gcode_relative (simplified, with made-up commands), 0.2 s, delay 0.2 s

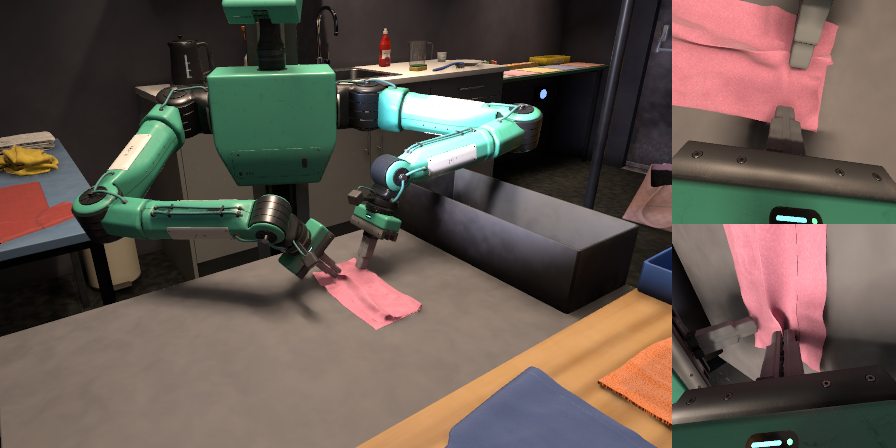R 498 114 18, -32 59 -74, 34 -66 -67, 2. L 470 180 16, 18 -33 -93, -89 -46 -1, 0. Base. Camera 1437 32 534, -91 9 -40, 10 99 -2

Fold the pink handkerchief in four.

T1 G91 G1 X-0.7 Y0.2 Z0.4 A0.0 B0.0 C0.0 S1.5
